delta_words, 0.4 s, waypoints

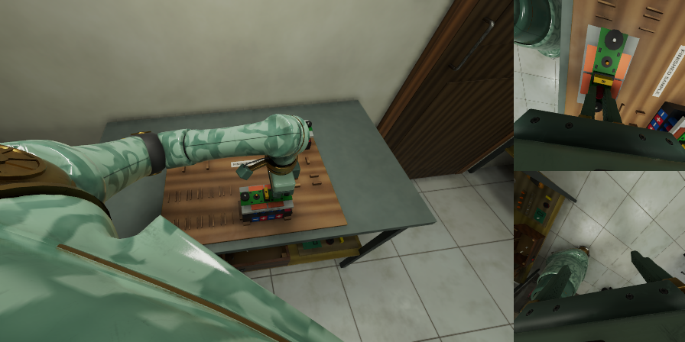R 526 463 -54, 0 100 0, 84 0 -54, 110. L 51 502 288, 0 100 0, -14 0 99, 13. Base. Head 32 55. Camera 608, 0 82 58, 100 0 0

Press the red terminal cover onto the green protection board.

R right 0 L down 4 tipaway 0 close 13 B500500500
